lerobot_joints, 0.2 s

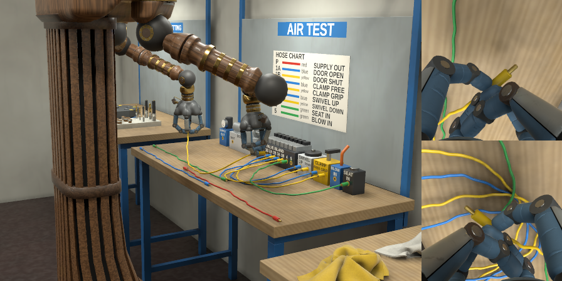R joints 50 68 -106 119 58 -100 -51, 536 -208 111, 1 -23 -97, -55 81 -19, 0, tips 0 35 115, 12 1 157, 1 -7 140, -10 2 156. L joints 72 84 -120 128 56 -77 -57, 499 378 104, 10 16 -98, 51 84 19, 0, tips 0 -36 115, 11 -2 158, 0 6 139, -12 -2 158. Torso joints 464. Base. Camera -643 -2087 628, 45 87 -20, 89 -46 0
{"right_j1.pos": 49.8, "right_j2.pos": 67.6, "right_j3.pos": -105.8, "right_j4.pos": 119.3, "right_j5.pos": 58.5, "right_j6.pos": -100.5, "right_j7.pos": -50.5, "right_grip.pos": 0, "right_thumb_x.pos": 0.0, "right_thumb_y.pos": 35.0, "right_thumb_z.pos": 115.2, "right_index_x.pos": 12.5, "right_index_y.pos": 1.0, "right_index_z.pos": 156.8, "right_middle_x.pos": 0.6, "right_middle_y.pos": -6.6, "right_middle_z.pos": 139.6, "right_ring_x.pos": -10.3, "right_ring_y.pos": 1.8, "right_ring_z.pos": 156.5, "left_j1.pos": 72.4, "left_j2.pos": 83.8, "left_j3.pos": -119.8, "left_j4.pos": 127.9, "left_j5.pos": 56.0, "left_j6.pos": -76.6, "left_j7.pos": -57.4, "left_grip.pos": 0, "left_thumb_x.pos": 0.0, "left_thumb_y.pos": -35.8, "left_thumb_z.pos": 115.3, "left_index_x.pos": 11.1, "left_index_y.pos": -1.7, "left_index_z.pos": 158.0, "left_middle_x.pos": -0.1, "left_middle_y.pos": 5.9, "left_middle_z.pos": 139.4, "left_ring_x.pos": -12.3, "left_ring_y.pos": -1.6, "left_ring_z.pos": 158.1, "t1.pos": 464.1, "forward.pos": 0.0, "left.pos": 0.0, "turn_left.pos": 0.0}

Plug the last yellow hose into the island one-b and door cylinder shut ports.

{"right_j1.pos": 41.9, "right_j2.pos": 68.1, "right_j3.pos": -104.0, "right_j4.pos": 114.9, "right_j5.pos": 59.2, "right_j6.pos": -100.4, "right_j7.pos": -55.0, "right_grip.pos": 0, "right_thumb_x.pos": 0.0, "right_thumb_y.pos": 34.2, "right_thumb_z.pos": 120.4, "right_index_x.pos": 5.4, "right_index_y.pos": 1.7, "right_index_z.pos": 151.7, "right_middle_x.pos": 0.5, "right_middle_y.pos": -12.8, "right_middle_z.pos": 131.1, "right_ring_x.pos": -3.7, "right_ring_y.pos": 1.0, "right_ring_z.pos": 151.3, "left_j1.pos": 70.6, "left_j2.pos": 85.6, "left_j3.pos": -118.5, "left_j4.pos": 125.0, "left_j5.pos": 58.0, "left_j6.pos": -73.5, "left_j7.pos": -66.0, "left_grip.pos": 0, "left_thumb_x.pos": 0.0, "left_thumb_y.pos": -34.3, "left_thumb_z.pos": 121.5, "left_index_x.pos": 4.4, "left_index_y.pos": -1.0, "left_index_z.pos": 153.2, "left_middle_x.pos": 0.0, "left_middle_y.pos": 11.9, "left_middle_z.pos": 131.5, "left_ring_x.pos": -5.0, "left_ring_y.pos": -1.9, "left_ring_z.pos": 153.3, "t1.pos": 464.1, "forward.pos": 0.0, "left.pos": 0.1, "turn_left.pos": 0.0}
